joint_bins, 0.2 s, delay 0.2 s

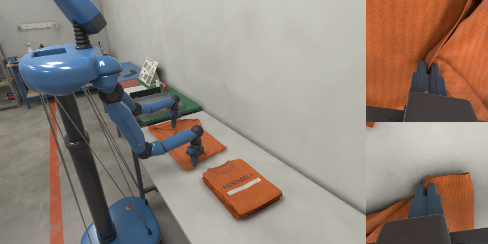R joints 6 11 92 -1 -110 84, 472 -261 28, -12 0 -99, -99 0 12, 3. L joints 2 28 68 0 -104 -93, 572 236 35, -14 0 -99, -99 1 14, 5. Torso joints 700. Base. Camera -70 -1230 902, 40 79 -46, 88 -47 -5

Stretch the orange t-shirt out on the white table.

129 131 123 129 128 130 76 129 132 117 128 135 128 78 128 128 128 128
